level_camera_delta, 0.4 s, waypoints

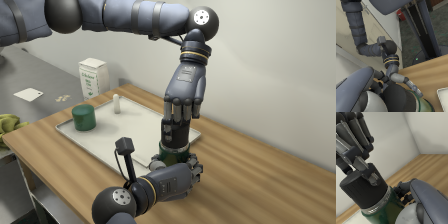R 21 430 480, 0 39 92, 100 -4 2, 65, tips 21 9 125, 23 89 125, 5 88 125, -12 84 121, -28 84 109. L 24 331 488, -1 100 1, 33 -1 94, 51, tips 15 -2 125, 16 -93 126, 6 -43 69, -10 -41 61, -22 -40 56. Base. Camera 533, 1 52 85, 100 -2 0

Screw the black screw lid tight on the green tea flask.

R500506500499500501485t499552483i498469496m500482497r500493499l500500500 L501501500500404499501t500501500i500501500m500499505r500501505l500501503 B500500500
